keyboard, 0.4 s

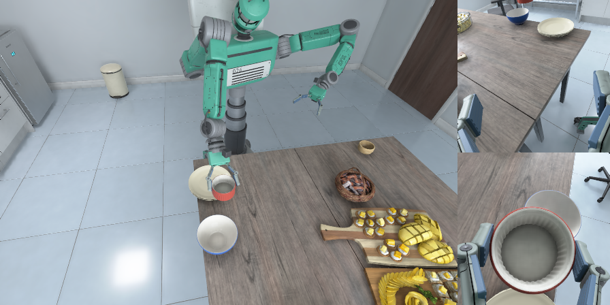R -4 673 527, 19 69 -70, -96 0 -27, 88. L 398 634 998, -63 38 -68, -75 -8 65, 116. Base. Camera 860, 1 69 72, 100 -2 0

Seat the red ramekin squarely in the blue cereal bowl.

R> a1 f1 s1 x22 L> a1 s1 B -20 -66 1.8
